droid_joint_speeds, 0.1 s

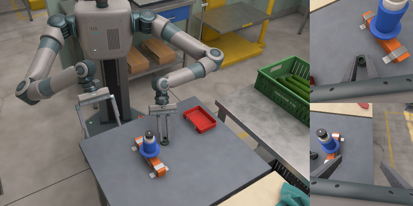R joints 71 20 -55 106 -133 99 48, 714 -35 182, 56 18 -81, 30 -95 0, 128. L joints 72 49 -82 117 -136 77 71, 673 239 32, 57 0 -82, -1 -100 0, 26. Torso joints 650. Base. Camera 1549 45 1049, -74 12 -66, 16 99 1

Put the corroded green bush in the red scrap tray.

[0.00, 0.00, 0.00, 0.01, 0.00, 0.01, 0.00, 0.00, 0.06, 0.24, 0.11, 0.23, 0.09, 0.16, 0.09, 0.87, 0.000, 0.000, 0.000, 0.00]
